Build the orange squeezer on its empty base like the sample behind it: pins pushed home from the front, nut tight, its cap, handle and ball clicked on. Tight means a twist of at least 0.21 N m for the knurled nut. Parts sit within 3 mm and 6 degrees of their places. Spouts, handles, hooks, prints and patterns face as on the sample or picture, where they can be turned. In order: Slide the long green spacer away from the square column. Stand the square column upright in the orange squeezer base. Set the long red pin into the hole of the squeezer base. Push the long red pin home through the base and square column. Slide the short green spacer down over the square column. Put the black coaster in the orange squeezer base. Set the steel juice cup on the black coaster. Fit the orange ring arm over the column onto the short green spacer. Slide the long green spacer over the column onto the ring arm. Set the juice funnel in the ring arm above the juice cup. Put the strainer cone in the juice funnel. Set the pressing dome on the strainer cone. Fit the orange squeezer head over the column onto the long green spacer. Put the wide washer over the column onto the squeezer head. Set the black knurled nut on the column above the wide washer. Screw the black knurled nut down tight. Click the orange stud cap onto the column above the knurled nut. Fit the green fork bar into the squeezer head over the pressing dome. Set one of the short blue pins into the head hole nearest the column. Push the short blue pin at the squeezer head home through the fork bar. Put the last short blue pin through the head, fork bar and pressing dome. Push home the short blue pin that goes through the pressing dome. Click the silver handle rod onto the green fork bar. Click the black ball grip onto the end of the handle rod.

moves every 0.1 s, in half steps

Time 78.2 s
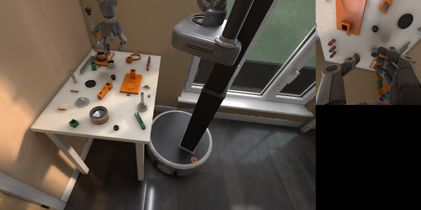C547 R442612470495597525402500482047t500464676i530534678m500534678r470534678e496461461

R513500528500508500500 B502500515
R513500528500506500500 B502500515
R513500528500506500500 B502500514
R512500526500506500500 B502500513
R511500524500506500500 B501500512
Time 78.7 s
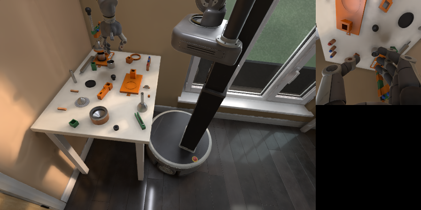C547 R442612471495597525402500482047t500464676i530534678m500534678r470534678e495460460

R509500523500506500500 B501500511
R510498520502504499500 B501500510
R509500518502504499500 B501500509
R507500517500504500500 B501500508
R507500517500504500500 B501500507
